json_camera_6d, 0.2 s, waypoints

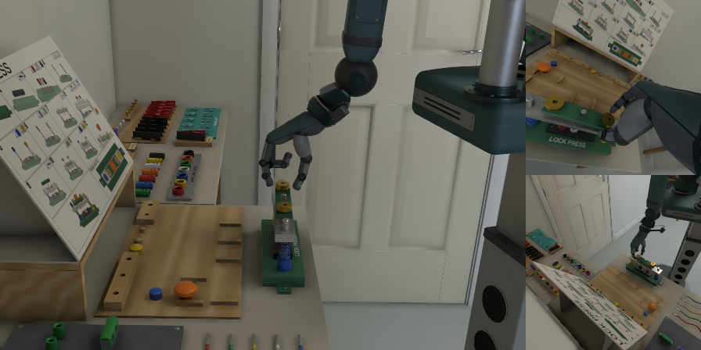R 38 12 1135, -7 98 21, -96 -13 26, 23, tips 15 20 124, 15 73 125, 7 44 71. Base. Camera 558, 3 -93 -37
{"arm": {"position": [0.038, 0.012, 1.135], "rotation": [-0.283, 0.178, -0.943, -0.956, -0.128, 0.263], "gripper": 0.023, "thumb": [0.015, 0.020, 0.124], "index": [0.015, 0.073, 0.125], "middle": [0.007, 0.044, 0.071]}, "base": [0.000, 0.000, 0.000]}

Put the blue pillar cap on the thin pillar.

{"arm": {"position": [0.038, 0.009, 1.134], "rotation": [-0.283, 0.178, -0.943, -0.956, -0.128, 0.263], "gripper": 0.022, "thumb": [0.015, 0.021, 0.124], "index": [0.015, 0.072, 0.125], "middle": [0.007, 0.044, 0.073]}, "base": [0.000, 0.000, 0.000]}
